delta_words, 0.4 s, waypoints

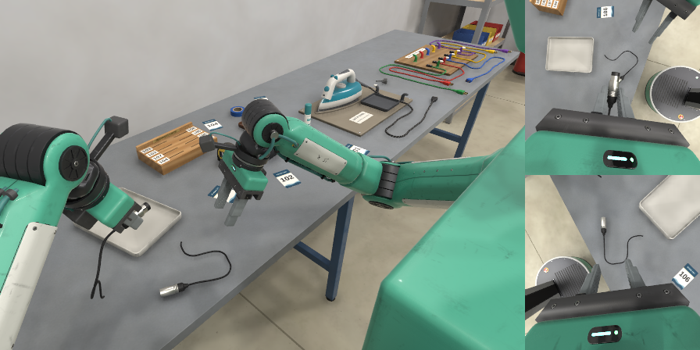R -85 494 545, -40 90 -15, -46 -6 89, 46. L -227 399 428, 11 88 47, 81 19 -55, 18. Base. Camera 663, -1 59 80, 100 2 0

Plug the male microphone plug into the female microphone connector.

R left 80 down 30 near 50 tipnear 2 cw 4 tipright 2 L left 62 up 10 near 76 tipaway 2 cw 11 tipleft 3 close 18 B500500500
